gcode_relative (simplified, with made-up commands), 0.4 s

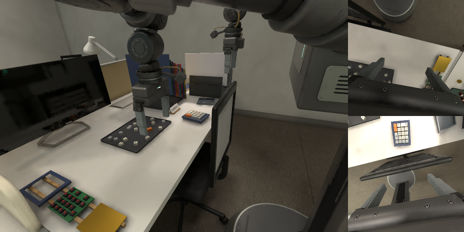R 351 -164 1034, 0 0 -100, 0 -100 0, 110. L 478 245 949, 0 0 -100, 0 100 0, 110. Camera 200 617 1184, 45 -78 -43, -88 -47 -6

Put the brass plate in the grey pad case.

T2 G91 G1 X1.8 Y81.3 Z-9.6 A0.1 B0.1 C0.0 S100.0
